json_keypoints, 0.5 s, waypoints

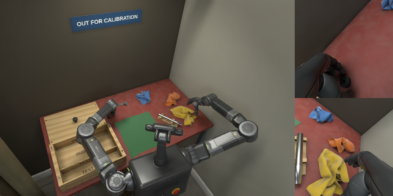R 405 -473 999, 0 0 -100, 100 0 0, 96, tips 15 -12 123, 21 106 124, 4 106 125, -13 107 122, -28 104 102. L 682 66 865, 0 -1 -100, -99 14 0, 27, tips 15 -18 124, 15 -76 125, 6 -44 73, -10 -41 63, -22 -40 57. Base. Camera -317 306 2026, 64 -34 -69, -39 -91 9
{"right": {"points": [404.8, -472.9, 1119.0, 346.6, -472.6, 999.1, 462.6, -472.6, 998.9], "thumb": [14.9, -12.0, 123.1], "index": [21.1, 105.6, 124.2], "middle": [3.9, 106.3, 125.3], "ring": [-12.6, 106.7, 121.6], "little": [-28.2, 104.3, 102.2]}, "left": {"points": [682.2, 66.9, 985.5, 658.9, 69.6, 865.5, 705.5, 63.1, 865.5], "thumb": [14.7, -17.8, 124.0], "index": [14.9, -76.0, 124.9], "middle": [6.0, -43.8, 72.6], "ring": [-10.1, -41.3, 63.0], "little": [-21.7, -40.2, 56.9]}, "base": [0.0, 0.0, 0.000]}

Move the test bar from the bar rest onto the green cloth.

{"right": {"points": [409.0, -464.4, 1115.8, 352.9, -460.8, 996.0, 464.4, -467.1, 995.7], "thumb": [14.9, -4.5, 124.1], "index": [21.1, 98.1, 125.2], "middle": [3.9, 98.3, 125.3], "ring": [-12.6, 98.7, 121.6], "little": [-28.2, 98.8, 105.2]}, "left": {"points": [682.5, 66.5, 996.8, 659.1, 69.1, 876.8, 705.6, 62.7, 876.8], "index": [14.9, -75.5, 124.8], "middle": [5.7, -43.9, 73.4], "ring": [-10.0, -40.3, 66.0], "little": [-21.1, -39.2, 59.5]}}
